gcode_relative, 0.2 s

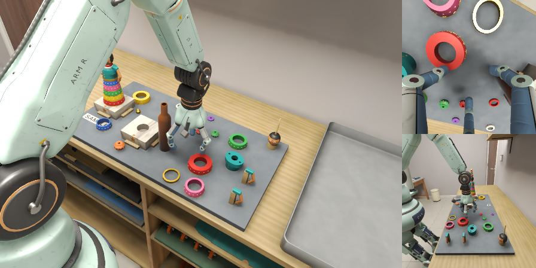R 450 -22 62, 1 0 -100, 14 99 0, 84, tips 0 -51 147, 43 25 147, -43 25 147. Base. Camera -107 -354 678, 66 35 -67, 52 -85 7

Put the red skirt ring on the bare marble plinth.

G91 G1 X0.0 Y0.0 Z0.0 A0.0 B0.0 C0.0 S86.0
